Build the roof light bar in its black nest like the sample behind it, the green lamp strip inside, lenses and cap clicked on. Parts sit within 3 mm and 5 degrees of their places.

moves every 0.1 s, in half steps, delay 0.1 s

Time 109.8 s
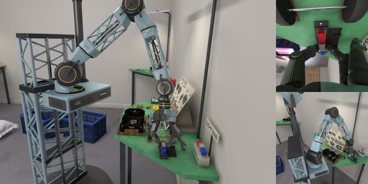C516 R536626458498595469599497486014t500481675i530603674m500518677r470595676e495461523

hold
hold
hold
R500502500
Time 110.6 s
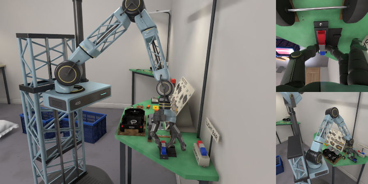C516 R536626457498595469599497486014t500481675i530603674m500518677r470595676e496462523

hold
R500500500t500513495i500504498m500478490
R501498501t500504499i500502499m500492498
R501488501503496500500t500499500i500499500m500500501
R501478501506492503500i500498501m500501500
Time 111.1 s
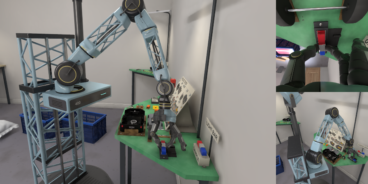C516 R537626458498595469599497486015t500480676i530605672m500519678r470595676e496462523

R504474501510480507500
R510478501517466511500t500499500i500497502m500500499
R516486504523456514500t500496499i500501500m500502499r500504498e484482422
R518492504526452514500i500502499m500503499e490490422
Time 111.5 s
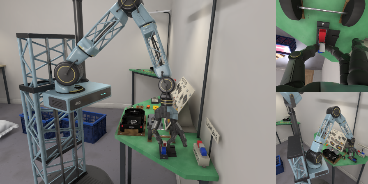C516 R538621458497597477600504504019t500478676i530602674m500520678r470595676e492457515

R523496508526452511500i500504498e492496417
R521496504524454510500t500498500i500509494m500501500r500512494
R516498501520464506500t500499501i500511493m500500501r500519489
R511502503514476503500i500516488m500500501r500519488
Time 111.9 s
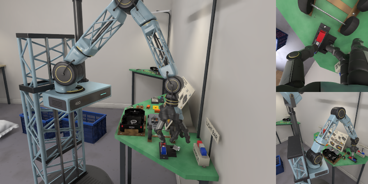C516 R542621460494599492592509537024t500475675i530606672m500523677r470604672e490456499

R506504503508488500500i500511492r500515489
R501504499i500508493m500501500r500509492
R499504499i500508493r500506495
R499504499r500504497
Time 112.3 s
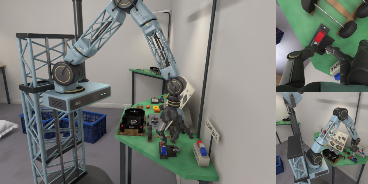C516 R543622460494600497589507545025t500475676i530619662m500523678r470621660e490456492

R500506500
R500506500
R500510500
R499514499
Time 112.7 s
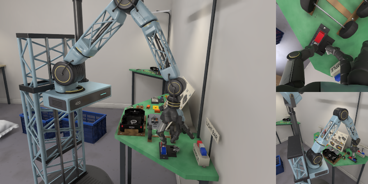C516 R543623460494600497589507545026t500475676i530624657m500524678r470625657e490457492

R499520499
R500522500
R499522501t500499500
R501526501
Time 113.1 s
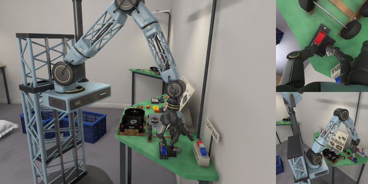C516 R543625460493600496589508545025t500475675i530624657m500524678r470625657e492459491

R501526501
Rt500498502
hold
Rt500498503
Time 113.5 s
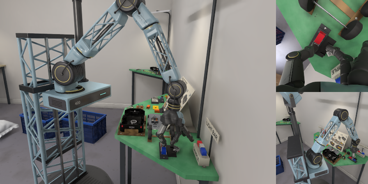C516 R543625460492600496589509545025t500475674i530624657m500524678r470625657e493459492

hold
R500526503t500498504
R500530503t500497504
hold
hold
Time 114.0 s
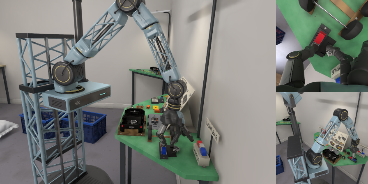C516 R543625460491600495589510545025t500476675i530624657m500524678r470625657e493459493

R501534501t500496504
R500536500
R499538501
hold
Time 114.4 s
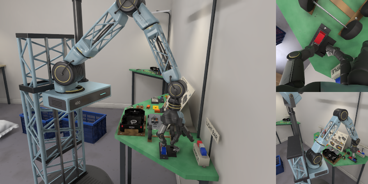C516 R543625460491599495589511544025t500475675i530624657m500524678r470625657e494460493

Rt500495504
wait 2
R499540501
R499544501t500494503
hold
Rt500494504
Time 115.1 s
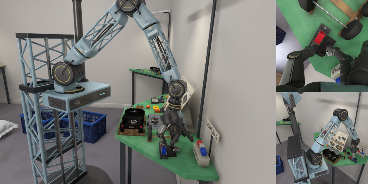C516 R543625460490599494589511544025t500475676i530624657m500524678r470625657e494460494

hold
hold
R497532500
R497520500t500494504
R497512500
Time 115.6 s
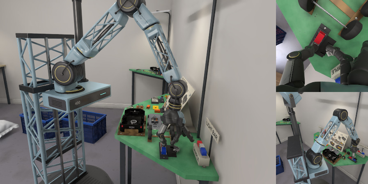C516 R543625460490599494589511544026t500475676i530624657m500524678r470625657e494460494

R497504500
R497500500
R497494500
R500492500t500496500
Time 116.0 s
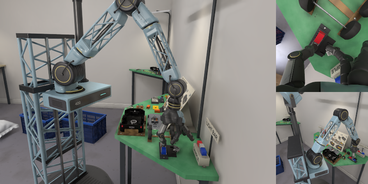C516 R543624460492600496589509545028t500472678i530624657m500524678r470625657e492459492

R500490500t500501498
R500488500t500504497
R500484500
R501472501500506500500t500499498m500504500
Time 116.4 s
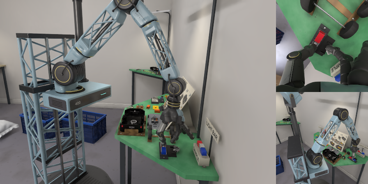C516 R543622460494600497589507545029t500471678i530624657m500524678r470625657e490457492

R501462501499516501500t500494499m500507500
R504460501496536501500m500507500
R506468500494556500500t500495500
R508476500492570500500
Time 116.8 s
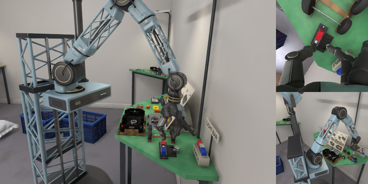C516 R543615460493600496594508533037t500469676i530624657m500529678r470625657e487453495

R508482500492576500500e512504557
R510490501490576499500
R510496501490576499500
R508498500490578499500
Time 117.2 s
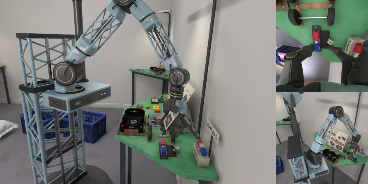C516 R545611460492600494598507481041t500467676i530624657m500531678r470625657e488454505

R508500500490578499500
R508502500489576497500
R508502500487576499500
R508502500487576496500
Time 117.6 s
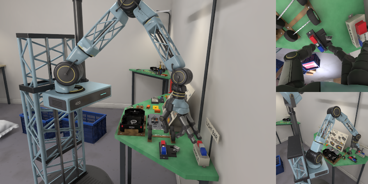C516 R547611460490599492573502431041t500467676i530624657m500531678r470625657e492457515

R508502500487576496500e522530558
R508502500487576496500
R510502501487576496500
R508502500487576496500
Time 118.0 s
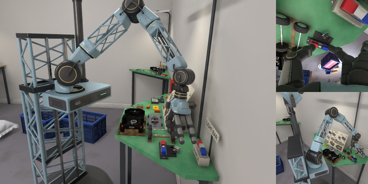C516 R549611460488599490525493404041t500467676i530624657m500531678r470624657e497463526

R506502500486576494500
R508502500486576494500
R508502500486576494500e522544555
R508502497486576494500
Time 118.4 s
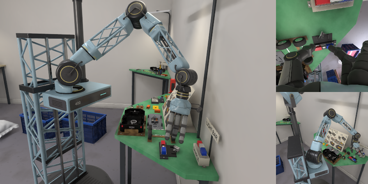C516 R550611460486598488471484406041t500467676i530624657m500531678r470624657e500470536

R508502500484576493500
R508502500484576493500
R508502500484576493500
R508502500483576492500e516554547
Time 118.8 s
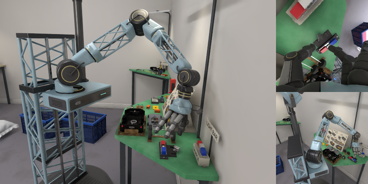C516 R552611460484598485425478437041t500467676i530624657m500531678r470624657e504479546

R507504499483576492500
R507508499483574492500
R508514497483574492500
R508520500483570492500e517562534
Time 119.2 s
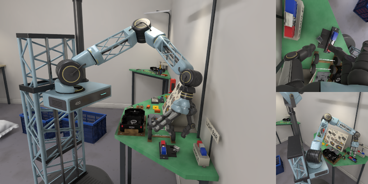C516 R554612460482597483403480488041t500467676i530624657m500531678r470625657e508490555

R506524500486564492500e517562528
R503534497489548494500
R499540496493530496500
R500532497497514497500
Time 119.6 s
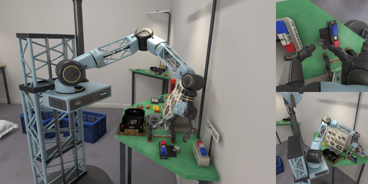C516 R555616460480596482407487534041t500467676i530624657m500531678r470624657e511503560

R499516499499506499500
hold
R500502500
hold
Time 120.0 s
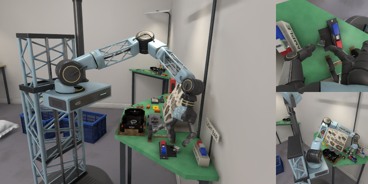C516 R555621459480596481409489541041t500467676i530624657m500531678r470624657e513506560

hold
hold
R500502500500502497500
R500506500501504496500
R497514500
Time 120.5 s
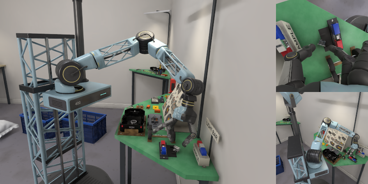C516 R555621459481596482410490541041t500467676i530624657m500531678r470624657e513506560

R497522497
R497526497
R497526497
R497522500
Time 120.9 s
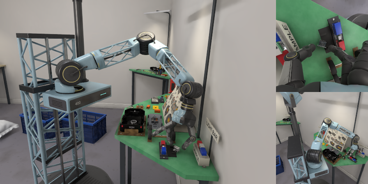C516 R555626459481597482410490542041t500467676i530624657m500531678r470624657e514507559

R499516499
R499508499
R499506499t500502500m500500501
Rt500505500m500496501
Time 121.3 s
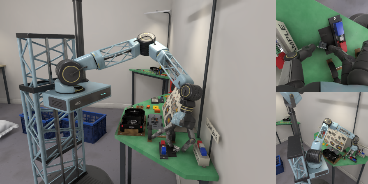C516 R555628459481597482410490542040t500467676i530624657m500531677r470624657e514509559

hold
Rm500495500
Rt500505500m500494500
Rt500505500m500494500
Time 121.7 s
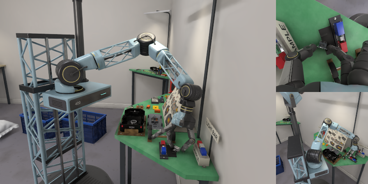C516 R555628459482597482410491542033t500470676i530624657m500527678r470624657e514509559

Rm500494500
Rt500502500m500497499
Rt500504498i500496504m500493497r500498502
Rt500507497i500493506m500489495r500493506
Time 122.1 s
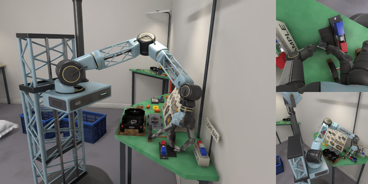C516 R555628459482597482410491542029t500471676i530624657m500524679r470624657e514509559

Rt500509498i500493506m500488496r500491507
R499496501i500492506m500492498r500491507
R500486500i500492506r500492506
R501476501t500503500i500492506r500492505
